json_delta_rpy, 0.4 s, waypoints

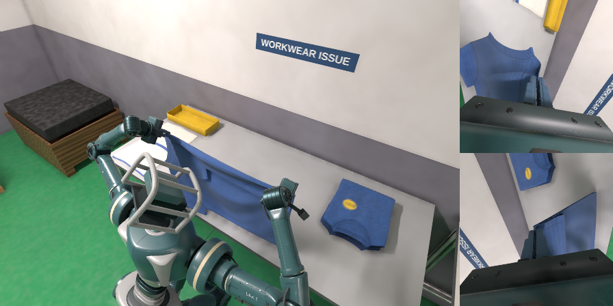R 363 -337 1189, 75 1 -66, -66 -1 -75, 3. L 361 288 1191, 75 0 -66, 66 1 75, 4. Base. Camera -265 -514 1923, 62 44 -66, 58 -81 0

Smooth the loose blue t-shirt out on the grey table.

{"right": {"position": {"x": 41.1, "y": 0.0, "z": -40.1}, "rotation": {"roll": 0.0, "pitch": 5.3, "yaw": 0.0}, "grip": 0.01}, "left": {"position": {"x": 41.0, "y": -0.2, "z": -40.0}, "rotation": {"roll": 0.0, "pitch": 5.3, "yaw": 0.0}, "grip": 0.01}}
